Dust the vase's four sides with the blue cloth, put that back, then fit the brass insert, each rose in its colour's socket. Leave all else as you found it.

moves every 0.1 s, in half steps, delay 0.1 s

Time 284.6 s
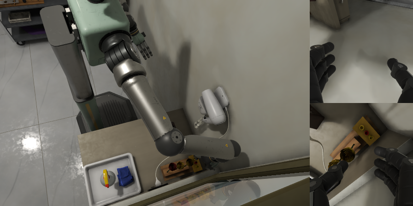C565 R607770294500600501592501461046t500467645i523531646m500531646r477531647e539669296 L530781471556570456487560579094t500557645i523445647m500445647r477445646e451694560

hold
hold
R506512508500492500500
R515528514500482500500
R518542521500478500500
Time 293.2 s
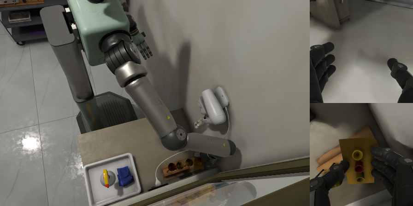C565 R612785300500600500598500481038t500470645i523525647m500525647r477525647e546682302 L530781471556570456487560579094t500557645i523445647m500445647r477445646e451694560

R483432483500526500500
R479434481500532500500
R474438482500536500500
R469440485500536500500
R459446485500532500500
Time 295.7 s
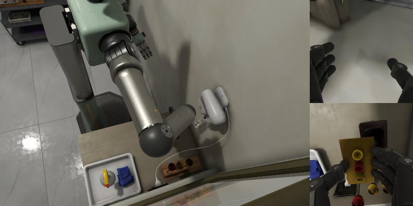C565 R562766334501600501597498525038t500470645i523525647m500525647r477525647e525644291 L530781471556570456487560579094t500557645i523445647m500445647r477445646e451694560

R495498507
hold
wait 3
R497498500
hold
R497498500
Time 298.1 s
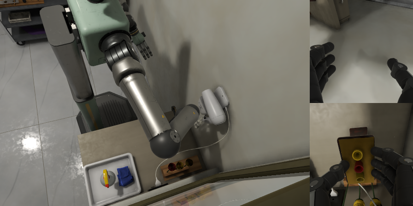C565 R571779340502600500595498531038t500470645i523525647m500525647r477525647e534662293 L530781471556570456487560579094t500557645i523445647m500445647r477445646e451694560

hold
hold
hold
hold
hold
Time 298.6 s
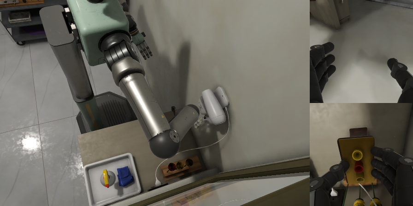C565 R571779340502600500595498531038t500469645i523525647m500525647r477525647e534662293 L530781471556570456487560579094t500557645i523445647m500445647r477445646e451694560

hold
R498500504t500514496i500495498m500495498r500495498
R498498504t500500499i500506500m500506500r500506500
Rt500492500i500513500m500513500r500513500
Rt500489500i500514500m500514500r500514500
R498492501t500489500i500510500m500510500r500510500
R497476500t500491500i500504500m500504500r500504500
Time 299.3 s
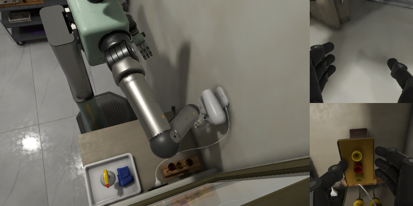C565 R571779340502600500595498531051t500465645i523534647m500534647r477534647e534662293 L530781471556570456487560579094t500557645i523445647m500445647r477445646e451694560

R494458500t500496500
R487446498t500500501
R479444494t500502500
R472452492
R471464493
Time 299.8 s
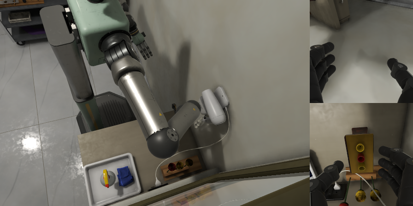C565 R569769339502600500595498531062t500459645i523538647m500538647r477538647e530653291 L530781471556570456487560579094t500557645i523445647m500445647r477445646e451694560

R480480496
hold
hold
hold
R497498500
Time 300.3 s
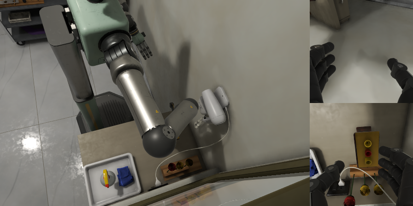C565 R565764338502600500595498531060t500460645i523538647m500538647r477538647e527648291 L530781471556570456487560579094t500557645i523445647m500445647r477445646e451694560

Rt500495502i500509501m500505501r500509501
Rt500483504i500526501m500517503r500526501
Rt500474502i500544495m500528501r500543495
Rt500471499i500548487m500530499r500548487
Ri500536485m500521497r500536485
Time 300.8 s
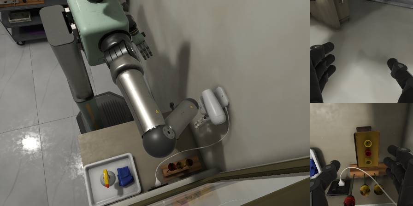C565 R565764338502600500595498531098t500443648i523570647m500558649r477569647e527648291 L530781471556570456487560579094t500557645i523445647m500445647r477445646e451694560

Rt500486497r500519489
Ri500511492r500510493
Ri500507494r500506495
Rt500500499i500506495m500499500r500507495
R495502488500506497500t500504500m500495500
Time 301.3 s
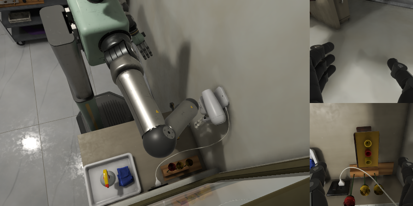C565 R565764338502600500595498531126t500426645i523599632m500573647r477598632e527648291 L530781471556570456487560579094t500557645i523445647m500445647r477445646e451694560

R492504475499514493500t500508500m500492500
R489506462500524487500t500510500m500490500
R487508451500530484500t500510499m500489499
R486508444499532483500t500508499m500489499e465464499
R486508444500532482500t500507500m500489500
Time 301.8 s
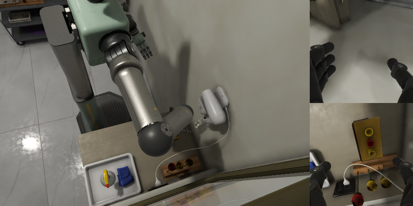C565 R563766329511599498599489512105t500437645i523603629m500560647r477603629e521639291 L530781471556570456487560579094t500557645i523445647m500445647r477445646e451694560

R487508445500532482500t500506500m500490500
R487510445499534483500t500506500m500489500
R486510446499534483500t500507500m500488496
R486510446499532483500t500508500m500488491
R486510446500532484500t500509500m500488487
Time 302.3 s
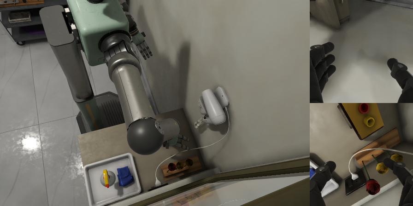C565 R561769315524597493596475484083t500445645i523603629m500545646r477603629e515634291 L530781471556570456487560579094t500557645i523445647m500445647r477445646e451694560

R487508451500530484500t500509498m500490488
R489506459500524487500t500509495m500490492
R492504472499516490500t500509491m500490496
R495500488t500509489m500490499
R497498497499502498500t500509487m500495499
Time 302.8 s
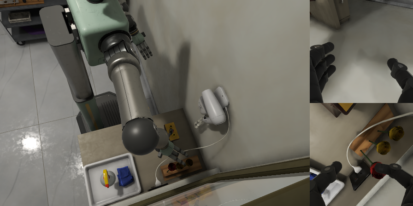C565 R559771303533593486585464462053t500457642i523603629m500528631r477603629e512633291 L530781471556570456487560579094t500557645i523445647m500445647r477445646e451694560

Rt500510491m500495500
Rt500509495m500495500
Rt500508498
Rt500506500
R500500503t500507501m500499500
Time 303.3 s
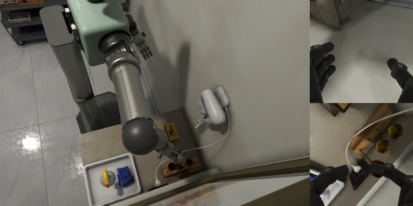C565 R559771302534593485585463462030t500471628i523603629m500519631r477603629e512633290 L530781471556570456487560579094t500557645i523445647m500445647r477445646e451694560

R501500504 B500500499
R504498505500498500500t500504500 B499500497
R507498508t500502500 B499501495
R509498508500498500500t500502498i500498502m500494497r500498501 B499501494
R512498511500496500500t500501500i500500501m500500499r500499500 B499501493
